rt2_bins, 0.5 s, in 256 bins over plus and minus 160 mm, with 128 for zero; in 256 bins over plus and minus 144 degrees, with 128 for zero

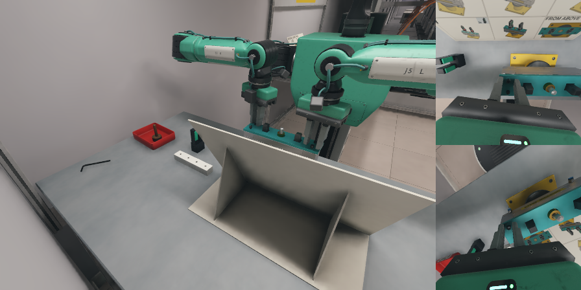R 415 -164 152, -1 0 -100, 30 95 -1, 18. L 451 32 158, 0 0 -100, -16 -99 0, 24. Base. Camera 992 121 474, -66 -51 -55, -60 80 -2

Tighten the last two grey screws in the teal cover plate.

0 128 128 128 128 128 181 214 129 128 124 128 128 181 198 128 128 128
